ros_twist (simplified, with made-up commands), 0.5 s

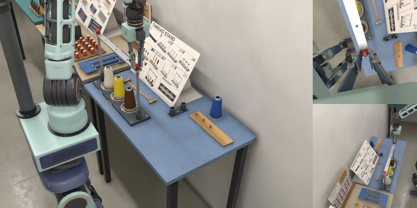R 395 195 319, 0 1 -100, 100 4 0, 20. Base. Camera -187 -1024 1151, 38 69 -62, 87 -49 0

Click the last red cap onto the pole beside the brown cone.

twist: {linear: {x: -0.001, y: 0.000, z: 0.016}, angular: {x: -0.01, y: 0.00, z: 0.00}}
gripper: {position: 0.037}
cmd_vel: {linear: {x: 0.000, y: 0.000}, angular: {z: 0.000}}
